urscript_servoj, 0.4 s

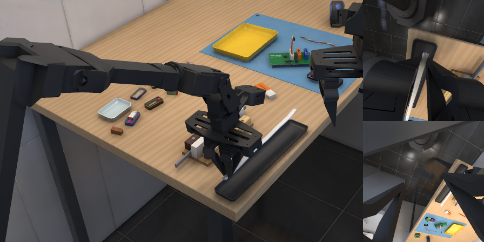R joints 61 22 61 2 96 61, 279 -55 243, -2 2 -100, 0 100 2, 66. L joints 44 26 94 6 57 1, 374 138 53, -2 -11 -99, 65 76 -9, 9. Camera -329 148 711, 79 8 -60, 4 -100 -8
servoj([1.0728, 0.3910, 1.0729, 0.0275, 1.6702, 1.0720]) # right
rq_move(0) # right
servoj([0.7747, 0.4473, 1.6450, 0.1052, 0.9885, 0.0142]) # left
rq_move(222) # left

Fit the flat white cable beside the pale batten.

servoj([0.5049, 0.4555, 1.6478, 0.5615, 1.1280, -0.4744]) # left
rq_move(240) # left
